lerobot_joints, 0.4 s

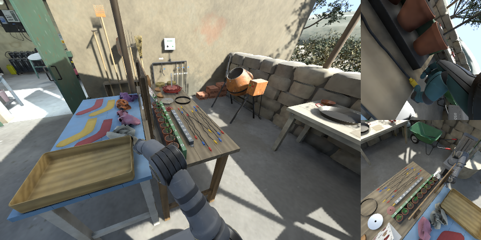R joints -26 44 -8 83 -28 76 113, 487 54 862, -21 -1 -98, 7 -100 0, 12, tips 14 22 91, 14 56 92, 5 37 62. Torso joints 522. Base. Head -20 34. Camera 23 129 1512, 78 -28 -57, -34 -94 0
{"j1.pos": -25.7, "j2.pos": 44.1, "j3.pos": -8.4, "j4.pos": 83.0, "j5.pos": -27.5, "j6.pos": 76.1, "j7.pos": 113.0, "grip.pos": 14, "thumb_x.pos": 14.0, "thumb_y.pos": 22.5, "thumb_z.pos": 90.7, "index_x.pos": 14.4, "index_y.pos": 56.4, "index_z.pos": 91.6, "middle_x.pos": 5.3, "middle_y.pos": 36.7, "middle_z.pos": 62.3, "t1.pos": 521.9, "forward.pos": 0.0, "left.pos": 0.0, "turn_left.pos": 0.0, "pan.pos": -19.8, "tilt.pos": 34.5}

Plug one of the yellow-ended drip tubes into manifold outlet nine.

{"j1.pos": -25.8, "j2.pos": 46.9, "j3.pos": -8.5, "j4.pos": 83.4, "j5.pos": -27.5, "j6.pos": 73.1, "j7.pos": 114.5, "grip.pos": 14, "thumb_x.pos": 13.8, "thumb_y.pos": 22.4, "thumb_z.pos": 90.7, "index_x.pos": 14.3, "index_y.pos": 56.6, "index_z.pos": 91.6, "middle_x.pos": 5.3, "middle_y.pos": 36.7, "middle_z.pos": 61.7, "t1.pos": 522.0, "forward.pos": 0.0, "left.pos": 0.1, "turn_left.pos": 0.0, "pan.pos": -19.8, "tilt.pos": 34.5}
